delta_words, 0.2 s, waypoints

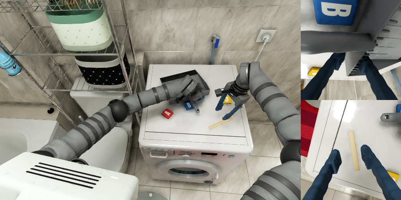R 273 788 455, -19 98 -8, -39 0 92, 40. L 207 891 637, 41 84 37, -35 -23 91, 22. Camera 923, -7 82 57, 100 9 0

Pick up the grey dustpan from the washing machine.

L right 0 close 22
